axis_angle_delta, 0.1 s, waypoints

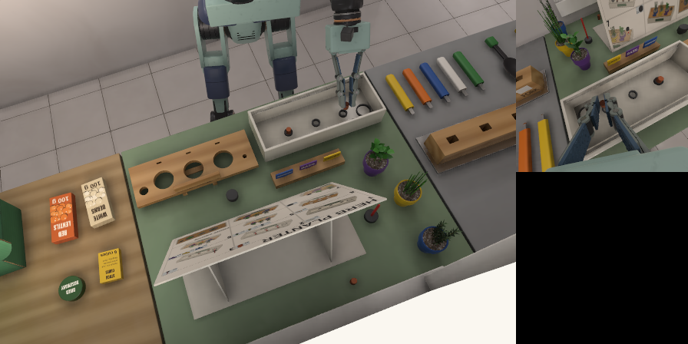R 422 237 75, 65 -1 -76, -1 -100 1, 13. Base. Camera 970 -9 891, -42 -1 -91, 11 99 -5

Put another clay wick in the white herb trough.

position: -0.1 -0.1 -1.2; rotation: -0.36 0.76 -0.54 0.4; gripper: 0.7
